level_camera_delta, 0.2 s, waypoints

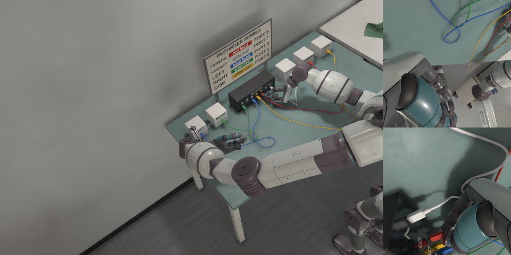R 136 1516 1310, -92 30 24, 17 88 -45, 0, tips 19 49 153, 25 70 155, 9 54 84. L -30 1345 929, 91 -41 3, -41 -91 -6, 11, tips 21 -36 153, 23 -80 155, 9 -54 93. Base. Camera 1560, -15 79 60, 98 19 0

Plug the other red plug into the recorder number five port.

R500500504500500500500t505523491i503477491m500500497 L500500500500500500499t500499500m500500500 B500500500
